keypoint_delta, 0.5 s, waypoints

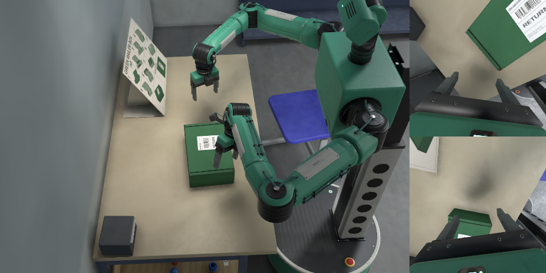R -33 1262 1409, 0 100 -1, 88 1 47, 90. L 43 1256 1035, -20 96 -19, 71 28 65, 90. Base. Camera 1441, -2 74 68, 100 3 0

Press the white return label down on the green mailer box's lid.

R570529418497481490372499513 L361527543514488573585529476 B500500500
